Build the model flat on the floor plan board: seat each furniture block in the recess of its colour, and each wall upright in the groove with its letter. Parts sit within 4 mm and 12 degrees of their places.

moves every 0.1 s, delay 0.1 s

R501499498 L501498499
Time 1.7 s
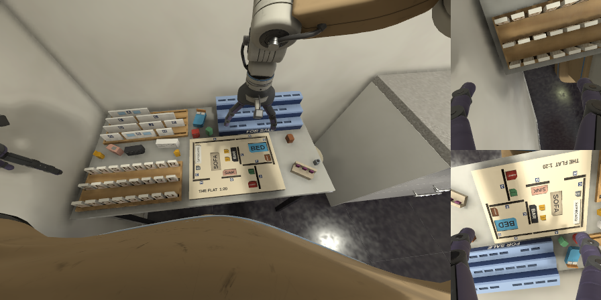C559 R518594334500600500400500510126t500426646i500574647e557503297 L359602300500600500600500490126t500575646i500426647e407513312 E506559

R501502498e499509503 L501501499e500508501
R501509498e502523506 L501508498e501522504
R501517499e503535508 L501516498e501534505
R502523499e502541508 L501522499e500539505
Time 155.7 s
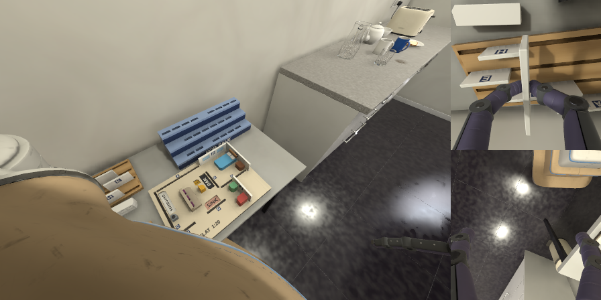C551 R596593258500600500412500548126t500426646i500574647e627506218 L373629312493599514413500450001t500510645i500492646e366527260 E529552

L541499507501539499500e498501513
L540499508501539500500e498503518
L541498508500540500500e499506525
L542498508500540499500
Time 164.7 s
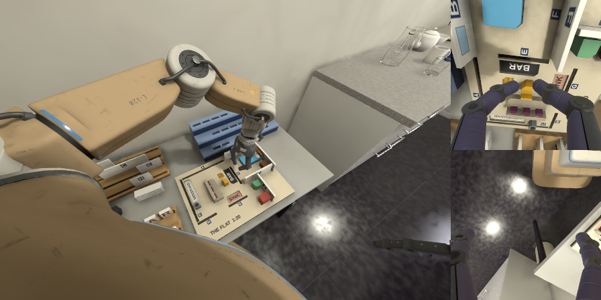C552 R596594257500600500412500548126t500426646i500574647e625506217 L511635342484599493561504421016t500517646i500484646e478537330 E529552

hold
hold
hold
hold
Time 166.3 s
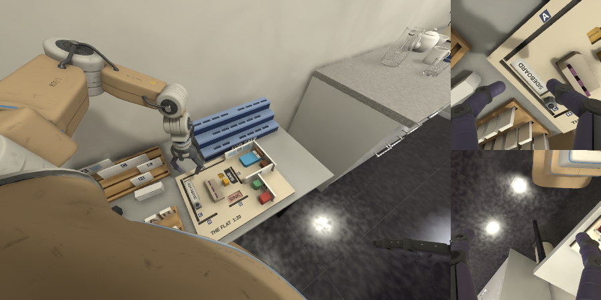C552 R596594257500600500412500548126t500426646i500574647e626507217 L457635335497599490600503492052t500535646i500466646e418537341 E529552

L438499481501474500500
L438499479501473500500
L439498477502473500500
L439498475502472501500
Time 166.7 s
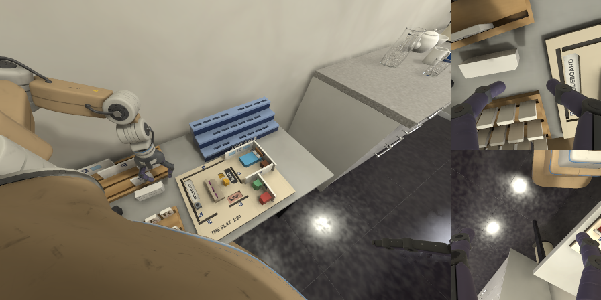C551 R596594257500600500412500548126t500426646i500574647e627507217 L431635327501600492595501532052t500535646i500466646e389538325 E529552

L439499473501472501500
L441499473501472501500
L441499472502472502500
L442499470502472502500e485496428
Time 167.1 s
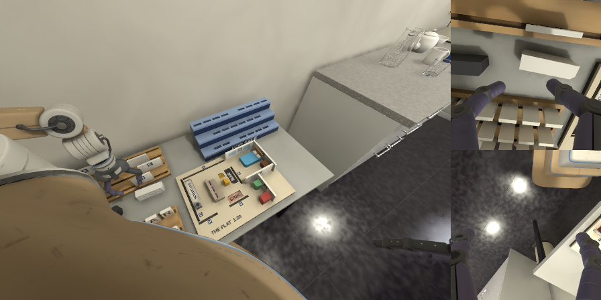C551 R596594258500600500412500548126t500426646i500574647e627507217 L405635316504600495574501568052t500535646i500466646e369539294 E529552

L444499469501472502500e493498432
L443501467501470502500
L445507465501470502500
Re500501500 L446514465501471503500e507502456
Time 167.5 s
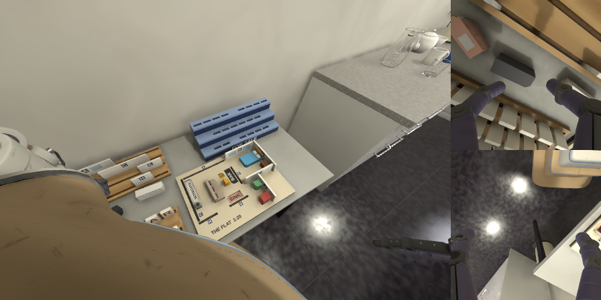C551 R596594258500600500412500548126t500426646i500574647e627507218 L381636303503600498538501592052t500535646i500466646e365538265 E529552

L455519470501475503500e507509469
L464521475501479502500e506512479
L475516482501485502500
L484510488500490502500
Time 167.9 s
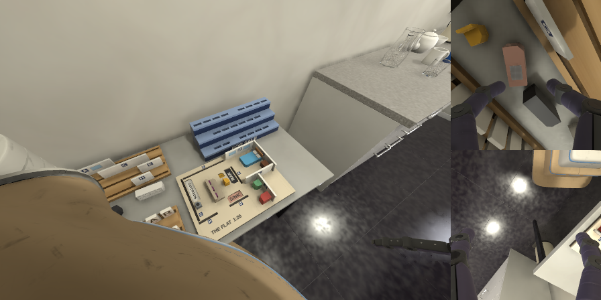C551 R597593258500600500412500548126t500426646i500574647e627507218 L363644292501600500504500600052t500535646i500466646e368540251 E529552

L493503494500495501500
hold
hold
hold
hold
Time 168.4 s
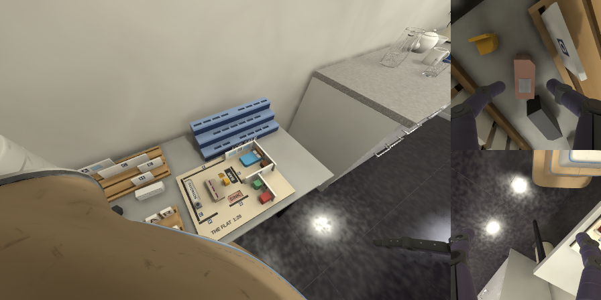C551 R596594258500600500412500548126t500426646i500574647e627507218 L360646290500600500497500600052t500535646i500466646e368542249 E529552

hold
L502499500
L503499500
hold
hold
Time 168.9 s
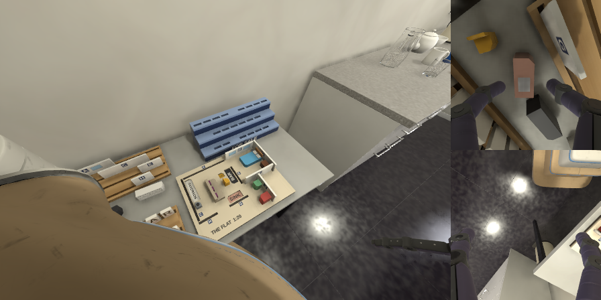C551 R596594258500600500412500548126t500426646i500574647e627507218 L360646290500600500498500600052t500535646i500466646e368542249 E529552

hold
L500505498500502500500t500495500i500505500
L500511497500504500500
L500515497t500495500
L500515498t500495500i500505500
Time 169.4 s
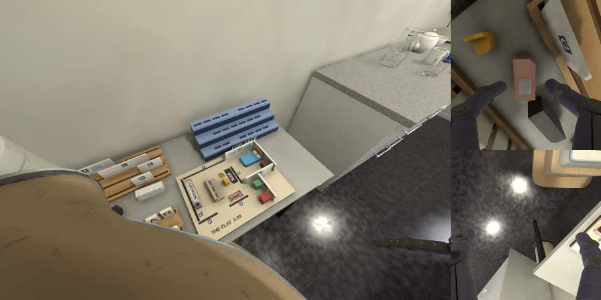C551 R596594258500600500412500548126t500426646i500574647e627507218 L360649290500600500500500600046t500531646i500469647e368543250 E529552

L500512499500501500500t500494500i500505500
L500507499t500494500i500505500
L500503499t500494500i500505500
Lt500494500i500505500
